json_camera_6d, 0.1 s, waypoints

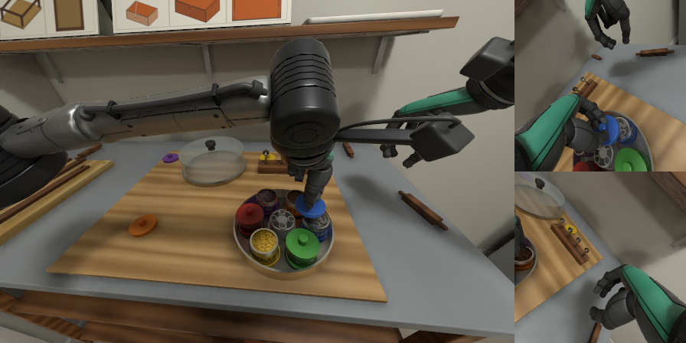R 285 -31 343, 4 81 58, -25 -56 79, 23, tips 15 27 124, 23 66 125, 6 66 125, -10 40 66, -22 39 60. L 99 50 317, 3 82 57, -43 52 -73, 7, tips 15 -37 124, 23 -60 125, 5 -59 125, -10 -42 56, -22 -42 51. Base. Camera 329, -4 -82 -58
{"right": {"position": [0.285, -0.031, 0.343], "rotation": [-0.969, 0.171, -0.180, -0.246, -0.558, 0.793], "gripper": 0.023, "thumb": [0.015, 0.027, 0.124], "index": [0.023, 0.066, 0.125], "middle": [0.006, 0.066, 0.125], "ring": [-0.010, 0.040, 0.066], "little": [-0.022, 0.039, 0.060]}, "left": {"position": [0.099, 0.050, 0.317], "rotation": [0.900, 0.223, -0.374, -0.434, 0.523, -0.734], "gripper": 0.007, "thumb": [0.015, -0.037, 0.124], "index": [0.023, -0.060, 0.125], "middle": [0.005, -0.059, 0.125], "ring": [-0.010, -0.042, 0.056], "little": [-0.022, -0.042, 0.051]}, "base": [0.000, 0.000, 0.000]}

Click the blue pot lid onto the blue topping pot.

{"right": {"position": [0.284, -0.031, 0.343], "rotation": [-0.969, 0.171, -0.181, -0.247, -0.558, 0.793], "gripper": 0.023, "thumb": [0.015, 0.028, 0.125], "index": [0.024, 0.065, 0.125], "middle": [0.006, 0.066, 0.126], "ring": [-0.010, 0.040, 0.066], "little": [-0.022, 0.039, 0.060]}, "left": {"position": [0.115, 0.062, 0.318], "rotation": [0.900, 0.220, -0.377, -0.435, 0.525, -0.731], "gripper": 0.000, "thumb": [0.016, -0.050, 0.120], "index": [0.022, -0.052, 0.123], "middle": [0.006, -0.054, 0.122], "ring": [-0.011, -0.043, 0.056], "little": [-0.022, -0.042, 0.051]}, "base": [0.000, 0.000, 0.000]}
